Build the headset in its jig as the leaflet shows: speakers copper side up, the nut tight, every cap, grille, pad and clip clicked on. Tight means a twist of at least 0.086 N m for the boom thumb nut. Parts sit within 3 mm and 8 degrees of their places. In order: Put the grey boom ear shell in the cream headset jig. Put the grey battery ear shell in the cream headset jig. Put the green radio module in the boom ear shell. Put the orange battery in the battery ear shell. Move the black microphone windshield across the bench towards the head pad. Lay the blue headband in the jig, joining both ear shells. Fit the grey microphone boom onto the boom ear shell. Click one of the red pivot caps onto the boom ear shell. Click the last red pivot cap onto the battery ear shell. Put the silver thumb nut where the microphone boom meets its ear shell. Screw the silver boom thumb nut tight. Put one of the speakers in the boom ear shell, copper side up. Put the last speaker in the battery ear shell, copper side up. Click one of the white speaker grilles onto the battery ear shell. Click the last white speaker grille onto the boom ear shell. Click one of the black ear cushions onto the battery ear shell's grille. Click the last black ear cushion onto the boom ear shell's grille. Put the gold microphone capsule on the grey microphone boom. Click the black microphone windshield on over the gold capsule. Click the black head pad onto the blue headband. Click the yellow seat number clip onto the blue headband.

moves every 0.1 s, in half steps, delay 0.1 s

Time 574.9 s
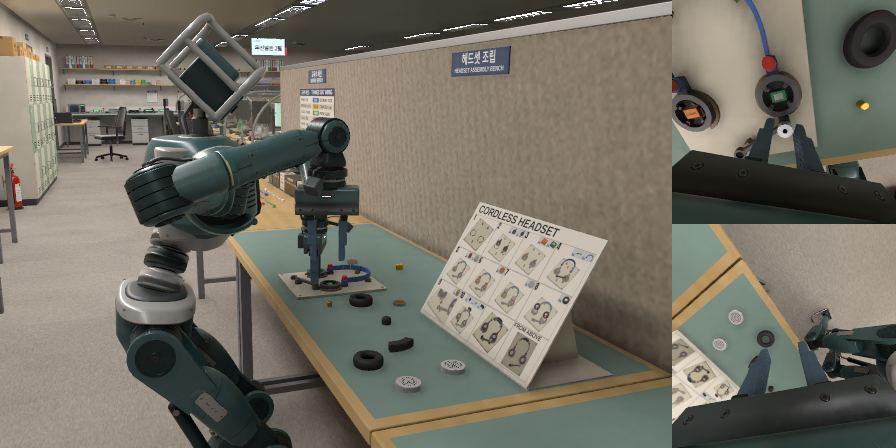C512 R496572518500600500400500503039e432537483 L486620644500600500500500400028e471539713

L500500500500390502500
L500500500500388502500e500500498
L500500500500388500500
L500500500502390500500
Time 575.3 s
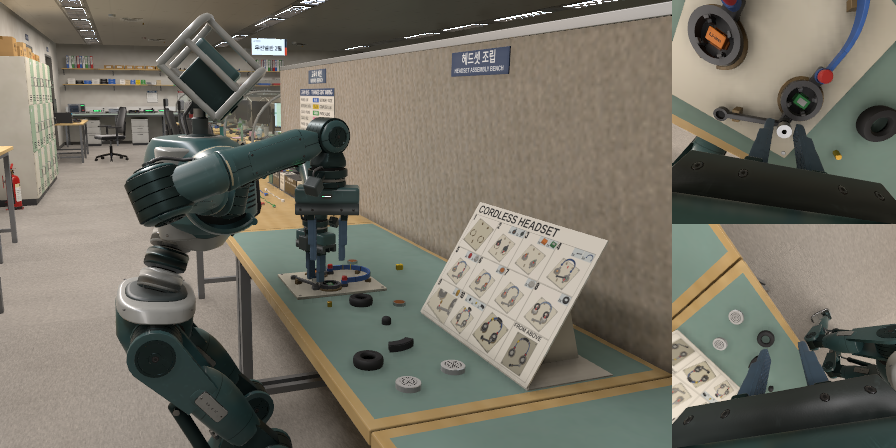C512 R496572519500600500400500503039e432537483 L486620644500600500574500433028e471540713

L498500500500396502481
L500500500500436500500
L500500500500478500500
hold
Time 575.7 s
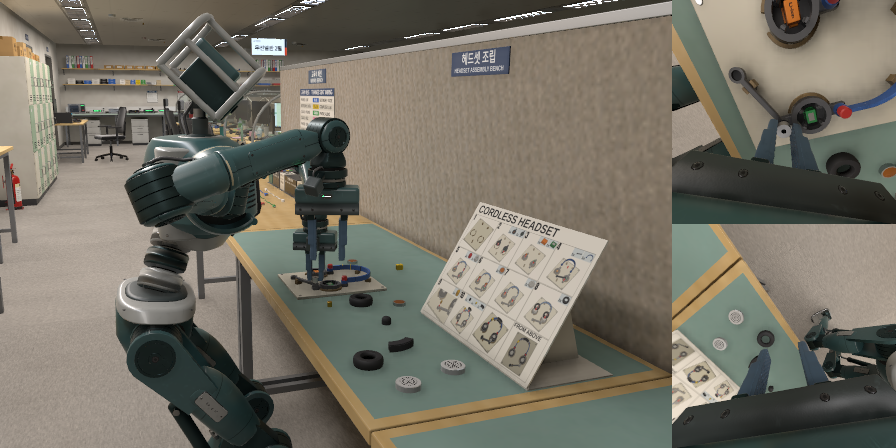C512 R496572519500600500400500503039e432537483 L486620644500600500599500485019e470541714

hold
L500500500500500500500
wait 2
L500504500500546500500
L500506500500592500500e503494494
L500506500500610500500
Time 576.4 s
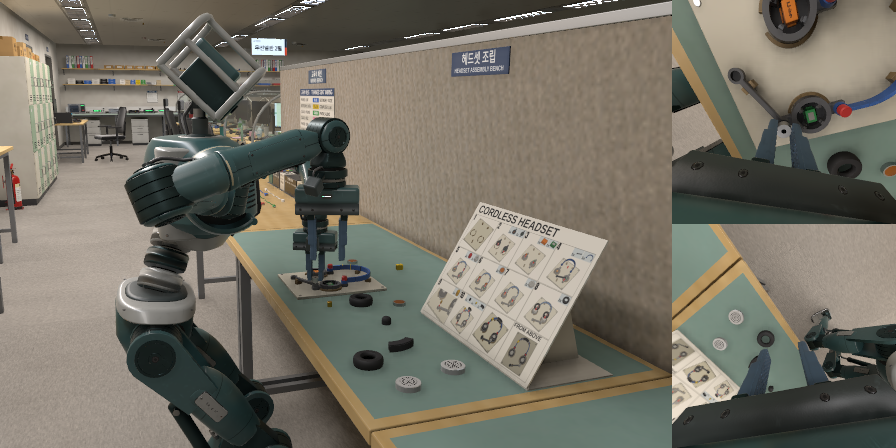C512 R496572519500600500400500503039e433537483 L486620644500600500597500474018e471541714

L500506500500610500500
L500506500500612500500
L500506500500612500500e503494494
L500506502500612500500
